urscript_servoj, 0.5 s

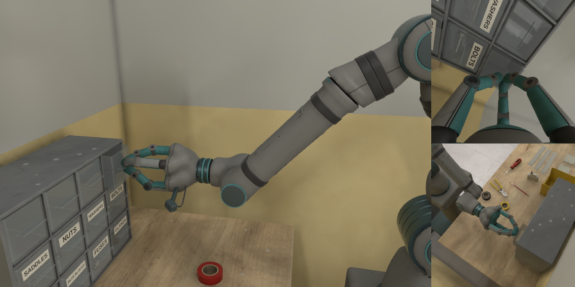R joints 1 -8 27 119 -1 -48 1, 687 -76 255, 100 0 0, 0 0 100, 0, tips 0 -12 178, 6 4 178, -7 5 178. Camera 292 640 578, 22 -92 -33, -97 -24 -1
servoj([0.0196, -0.1312, 0.4665, 2.0729, -0.0233, -0.8367, 0.0148])
rq_move(255)
set_thumb([0.000, -0.012, 0.178])
set_index([0.006, 0.004, 0.178])
set_middle([-0.007, 0.005, 0.178])

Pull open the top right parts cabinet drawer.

servoj([0.0255, -0.3675, 0.4710, 2.3300, -0.0318, -0.8644, 0.0198])
rq_move(224)
set_thumb([0.000, 0.013, 0.162])
set_index([-0.022, -0.013, 0.152])
set_middle([0.022, -0.012, 0.152])
